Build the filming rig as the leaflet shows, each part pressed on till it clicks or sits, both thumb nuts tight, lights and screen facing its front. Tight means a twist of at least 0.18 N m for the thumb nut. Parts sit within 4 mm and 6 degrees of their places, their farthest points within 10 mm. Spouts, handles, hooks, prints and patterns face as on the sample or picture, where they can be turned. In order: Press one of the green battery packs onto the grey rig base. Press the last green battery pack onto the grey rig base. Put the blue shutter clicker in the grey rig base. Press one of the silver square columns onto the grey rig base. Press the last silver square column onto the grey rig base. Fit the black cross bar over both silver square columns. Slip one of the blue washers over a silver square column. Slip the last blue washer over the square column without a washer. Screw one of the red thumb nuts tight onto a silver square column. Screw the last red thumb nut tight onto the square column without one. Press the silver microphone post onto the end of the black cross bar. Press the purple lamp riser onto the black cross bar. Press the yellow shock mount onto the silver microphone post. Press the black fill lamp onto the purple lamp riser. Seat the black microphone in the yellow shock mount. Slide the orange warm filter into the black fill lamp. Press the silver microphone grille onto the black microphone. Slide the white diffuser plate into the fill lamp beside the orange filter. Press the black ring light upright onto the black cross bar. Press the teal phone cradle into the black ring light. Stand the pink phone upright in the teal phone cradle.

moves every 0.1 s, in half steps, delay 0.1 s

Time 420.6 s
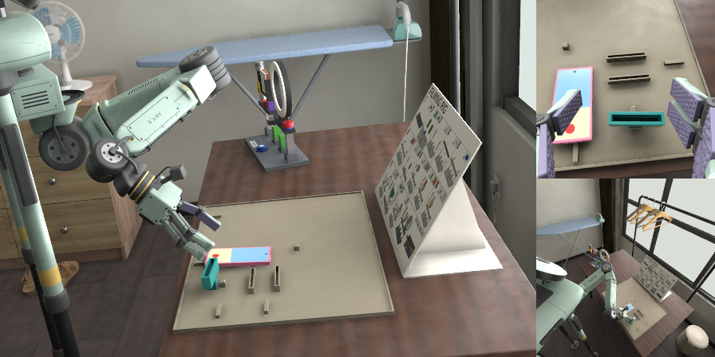C522 R447649558571570491487500401092e449585641

R490520491
hold
hold
hold
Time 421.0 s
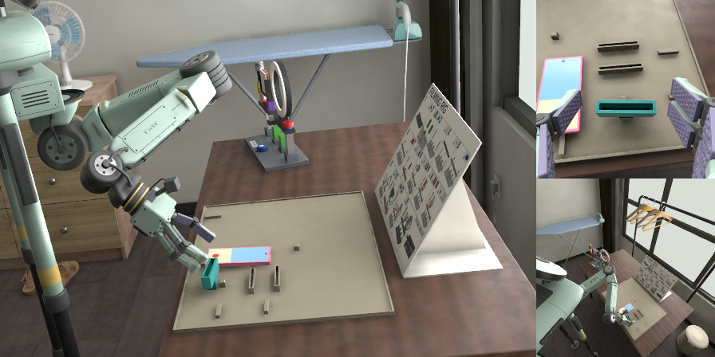C522 R445652556570570491487500401092e450587635

R500512500
R499526498
R499542498
R502552499
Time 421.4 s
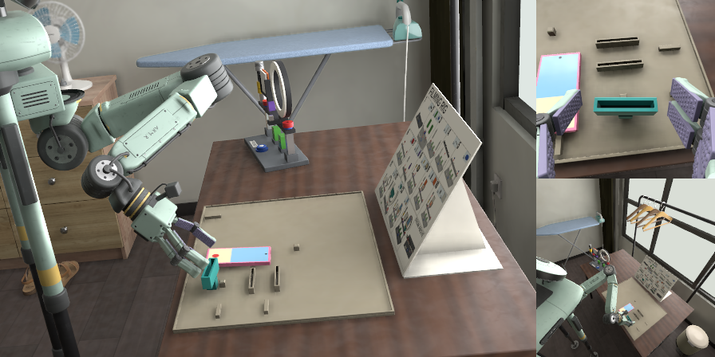C522 R445656556570571490487500401092e450588634

R500544500503500501500
R498532501
R500516500500500500500
hold
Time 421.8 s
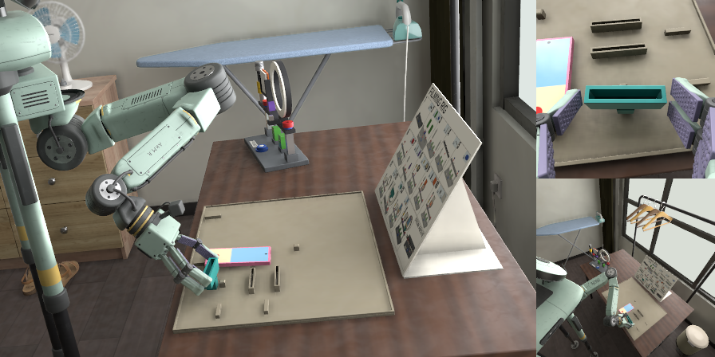C522 R445665556570571491487501401092e452593631

hold
R500498500500500500475
hold
hold
hold
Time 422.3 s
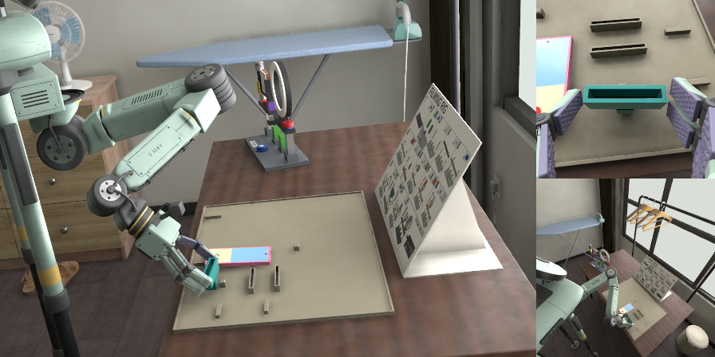C522 R445665556570571491487500401088e452593631

hold
hold
hold
hold
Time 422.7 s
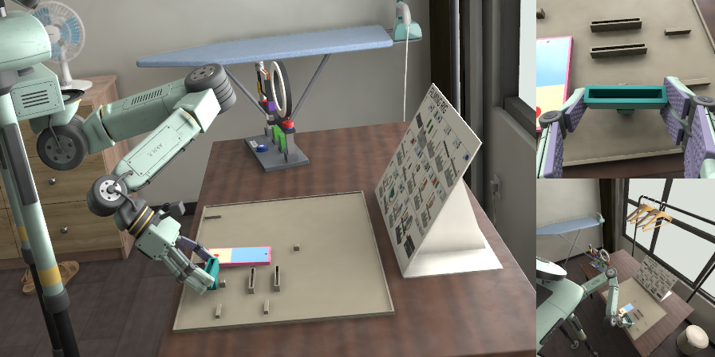C522 R445665556570571491487500401077e452593632

hold
hold
R500484500
R503468503
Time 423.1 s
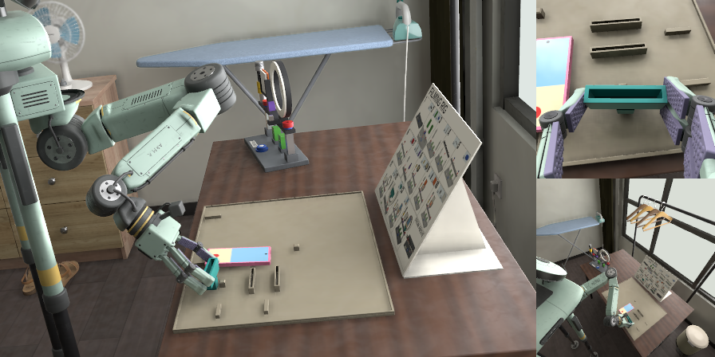C522 R445665556570571491487500401077e452593632

R514456514
R532452526500498500500
R550452547500494500500
R565456563500494500500
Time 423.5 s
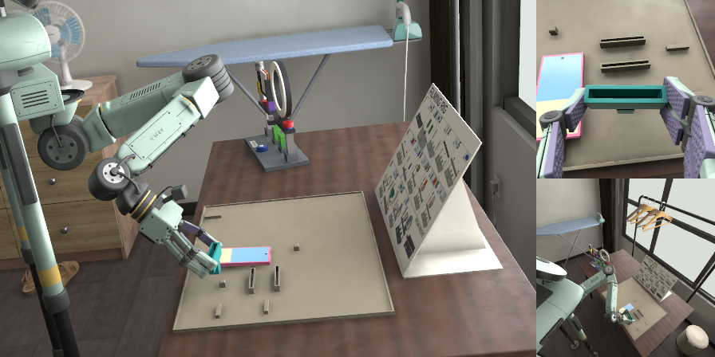C522 R449656559570571491487500401077e450588639

R570460572500494500500
R568464577499494498500
R566468582499492498500e468520606
R563470585500492500500e465530603
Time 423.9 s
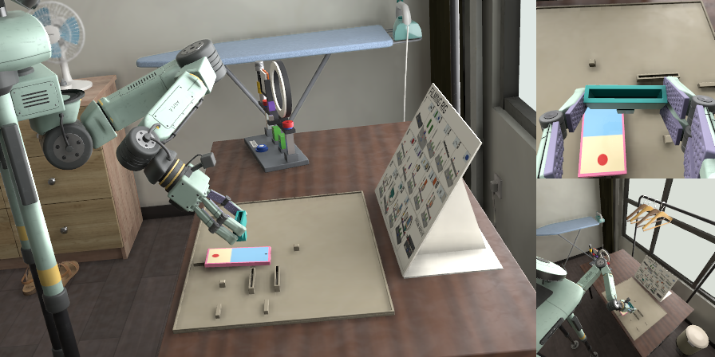C522 R463647574570571494492500400077e444584663

R558472589502492499500
R552474591501492497500
R545476594499492498500
R542476599500492500500
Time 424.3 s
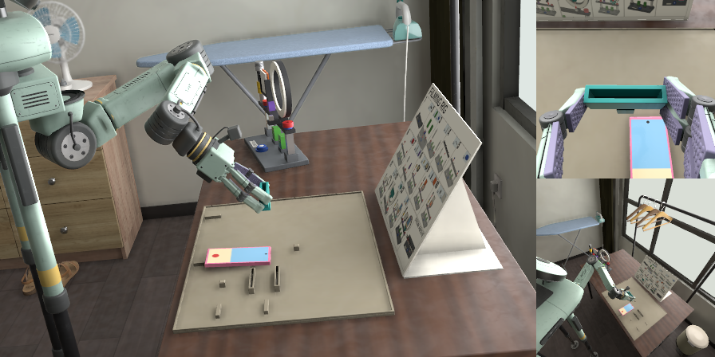C522 R476641593571571499498500400077e435588684

R536476600500492500500
R533476603500492500500
R525480604502492499500
R518482604502492499500
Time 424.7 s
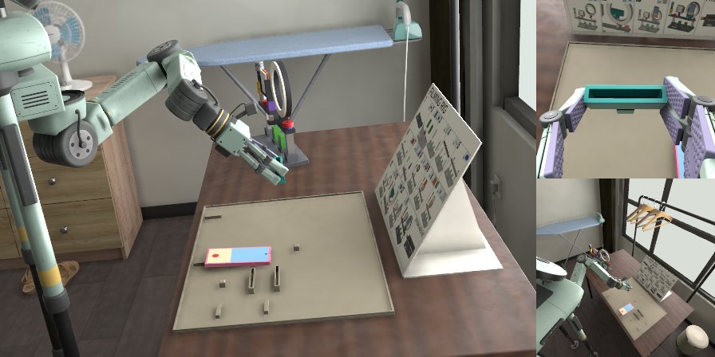C522 R484635616570571502503500400077e419590702

R515480608500492500500
R509482608500494500500
R503484608500494500500
R499484610500492500500e407500536
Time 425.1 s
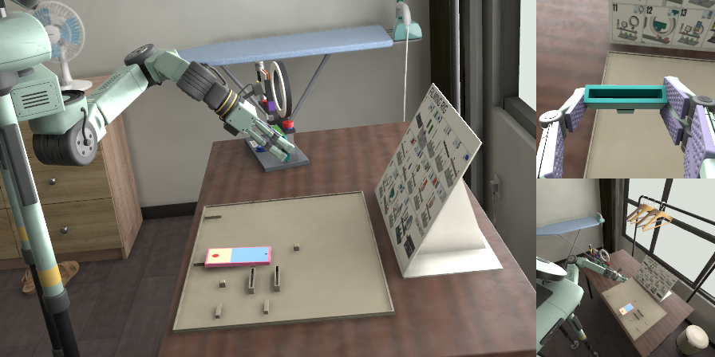C522 R488631640570571506508500400077e400593715

R496484608500492500500e409492526
R491486606502492499500
R487488606502494499500
R486488608500494500500
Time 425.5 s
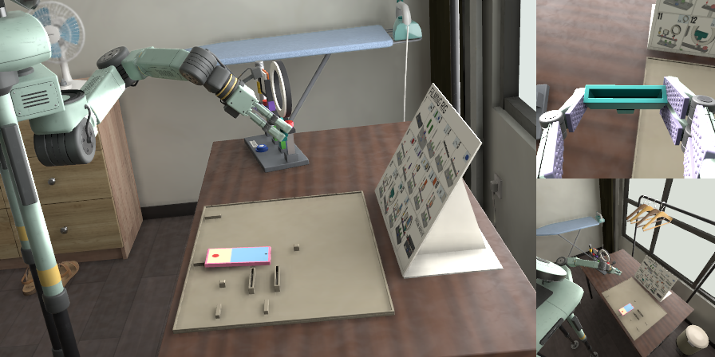C522 R487628664570571510514500401077e380595721

R481490608500494500500
R481490606500494500500
R479492607500494500500
R478494605500494500500
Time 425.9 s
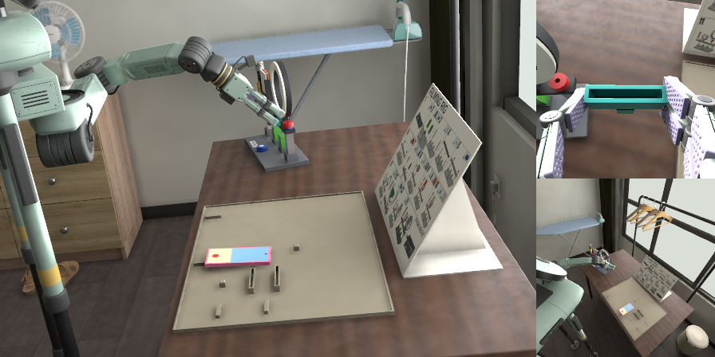C522 R483625688569571513518500402077e363600724

R478498609502494499500
R481500601502494499500
R490506587
R502512572
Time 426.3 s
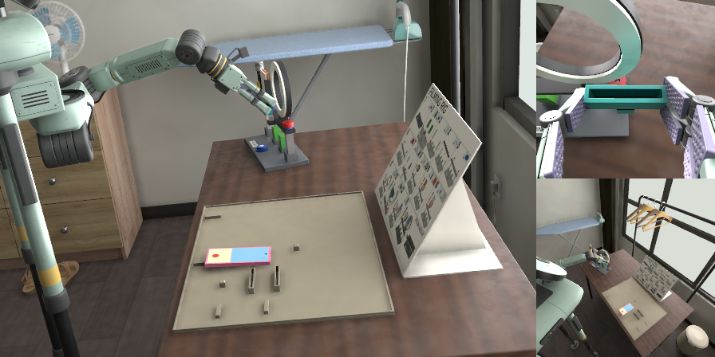C522 R478625711569571515522500402077e351605724

R509514552500498500500
R512512536
R507506519
hold
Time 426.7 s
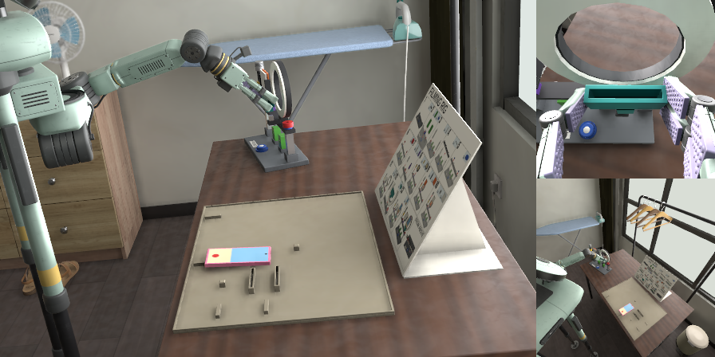C522 R479627723569571516523500403077e351609724

hold
hold
R500508500
R500516500
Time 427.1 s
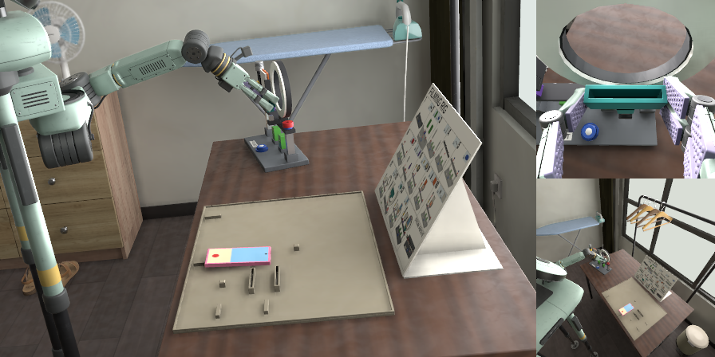C522 R479628724569571516523500403077e351609724

R502518499
R502518499500502500500
R500520500
R500524500
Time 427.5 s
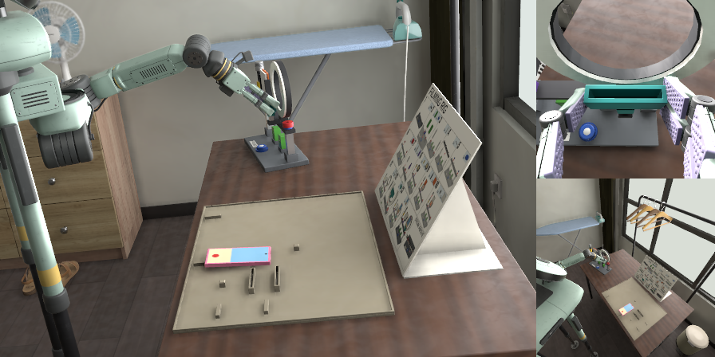C522 R480631724569571516523500403077e350611724

R502524499
R502520499
R503518501
hold
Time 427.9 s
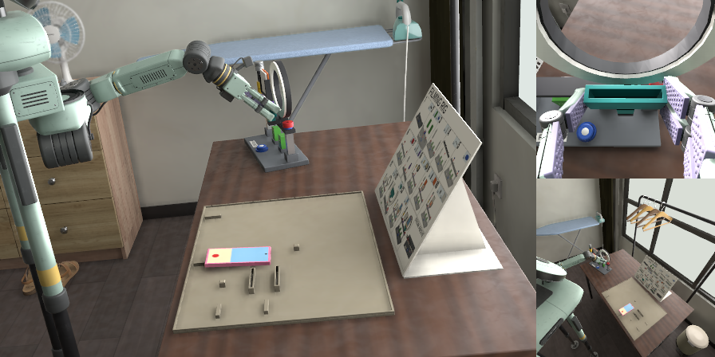C522 R479634724570570516522500403077e350613724

hold
hold
hold
R503508501
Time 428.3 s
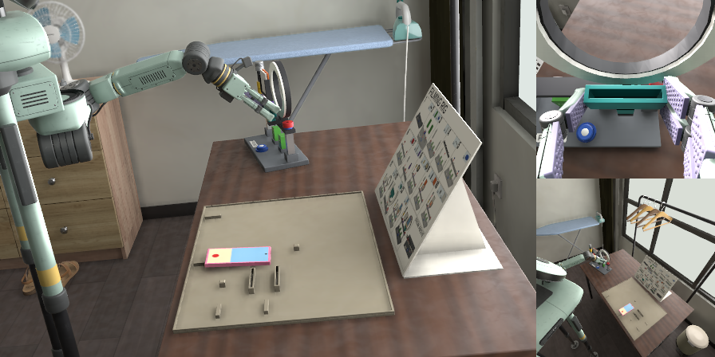C522 R479634724570570516522500403077e349613724

R502500499
R502498499
R500496500
hold
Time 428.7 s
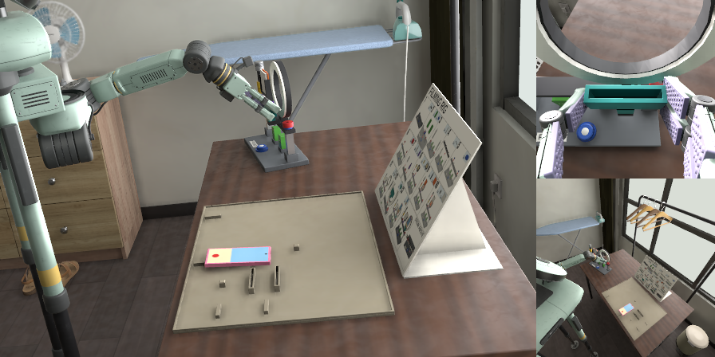C522 R480634724569571516522500403077e350613724

R499496498
hold
hold
hold
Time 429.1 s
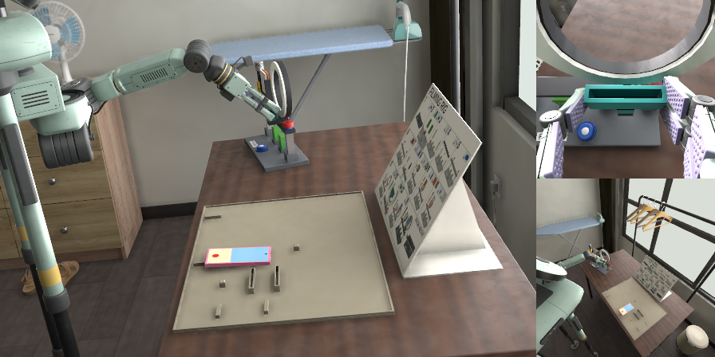C522 R480634724569571516522500403077e350612724

hold
R499496498499500498511
hold
hold
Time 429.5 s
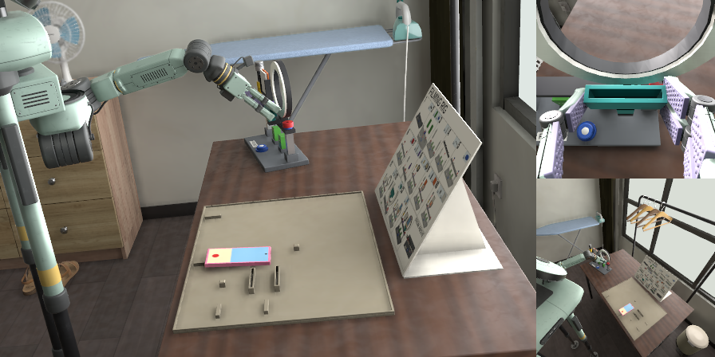C522 R480634724569571516522500403077e350612724

R498502501
hold
hold
R493496498
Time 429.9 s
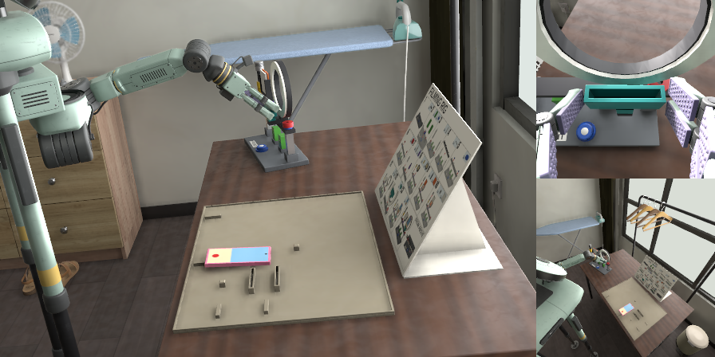C522 R480634724569571516522500403088e350612724

R480488497
R464476495
R449468490
R448468477501500502494
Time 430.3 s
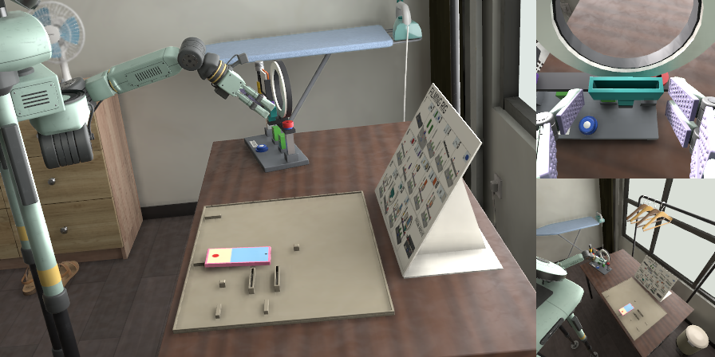C522 R475631723569571516522500403088e346611723

R456474463500502504500
R465484441497504510500
R472494416497504514500
R479502399496504517500
